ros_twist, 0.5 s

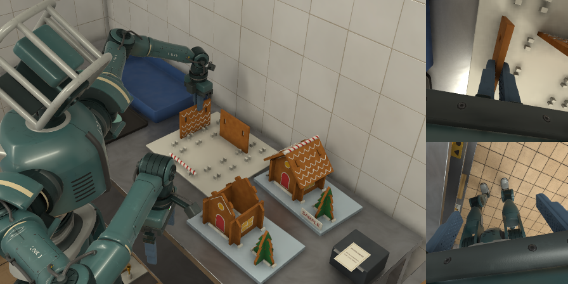R 336 -108 1170, 0 0 -100, 0 -100 0, 110. L 186 713 981, 0 0 -100, 84 -54 0, 8. Base. Camera 634 -852 2061, -19 77 -61, 97 26 2

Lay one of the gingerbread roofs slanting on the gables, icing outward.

right_twist: {linear: {x: 0.000, y: 0.000, z: 0.000}, angular: {x: 0.00, y: 0.00, z: 0.00}}
right_gripper: {position: 0.110}
left_twist: {linear: {x: 0.013, y: -0.031, z: 0.123}, angular: {x: 0.00, y: 0.00, z: 0.00}}
left_gripper: {position: 0.008}
cmd_vel: {linear: {x: 0.000, y: 0.000}, angular: {z: 0.000}}
